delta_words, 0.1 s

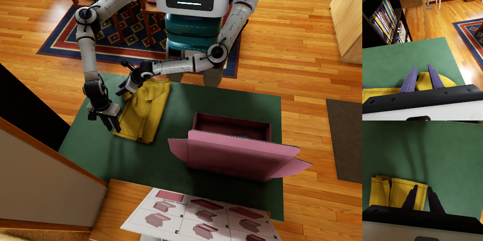R -358 864 445, -1 99 -15, -97 3 25, 33. L -360 856 665, -70 70 13, 19 0 98, 37. Base. Camera 903, -4 87 49, 100 5 0

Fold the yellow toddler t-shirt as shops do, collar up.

R down 1 L down 2 tipaway 0
